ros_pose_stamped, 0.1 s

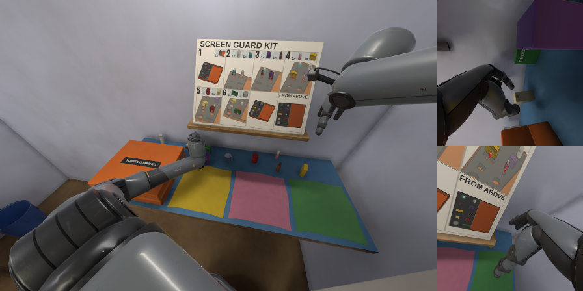R 629 5 377, 0 0 -100, 100 0 0, 96, tips 17 -13 122, 29 106 124, 6 107 125, -18 107 121. L 554 560 60, -5 77 -64, -98 -16 -13, 23, tips 17 -19 124, 26 -73 125, 6 -44 75, -13 -41 66. Base. Head 35 42. Camera 119 48 630, 61 43 -67, 57 -82 0
right_pose: {position: {x: 0.6288, y: 0.0045, z: 0.3770}, orientation: {x: 0.707, y: 0.707, z: 0.000, w: 0.000}}
right_gripper: {position: 0.0960}
right_thumb: {thumb_x: 0.0169, thumb_y: -0.0127, thumb_z: 0.1219}
right_index: {index_x: 0.0291, index_y: 0.1059, index_z: 0.1235}
right_middle: {middle_x: 0.0056, middle_y: 0.1070, middle_z: 0.1246}
right_ring: {ring_x: -0.0180, ring_y: 0.1068, ring_z: 0.1211}
left_pose: {position: {x: 0.5543, y: 0.5600, z: 0.0597}, orientation: {x: -0.709, y: 0.565, z: 0.283, w: 0.315}}
left_gripper: {position: 0.0228}
left_thumb: {thumb_x: 0.0165, thumb_y: -0.0192, thumb_z: 0.1237}
left_index: {index_x: 0.0259, index_y: -0.0732, index_z: 0.1250}
left_middle: {middle_x: 0.0056, middle_y: -0.0437, middle_z: 0.0754}
left_ring: {ring_x: -0.0131, ring_y: -0.0406, ring_z: 0.0663}
base: {forward: 0.0000, left: 0.0000, turn_left: 0.000}
head: {pan: 0.610, tilt: 0.733}

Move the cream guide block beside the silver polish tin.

right_pose: {position: {x: 0.6286, y: 0.0046, z: 0.3770}, orientation: {x: 0.707, y: 0.707, z: 0.000, w: 0.000}}
left_pose: {position: {x: 0.5546, y: 0.5687, z: 0.0504}, orientation: {x: -0.708, y: 0.565, z: 0.282, w: 0.316}}
left_gripper: {position: 0.0231}
left_thumb: {thumb_x: 0.0166, thumb_y: -0.0192, thumb_z: 0.1237}
left_index: {index_x: 0.0258, index_y: -0.0732, index_z: 0.1251}
left_middle: {middle_x: 0.0056, middle_y: -0.0439, middle_z: 0.0758}
left_ring: {ring_x: -0.0133, ring_y: -0.0406, ring_z: 0.0664}
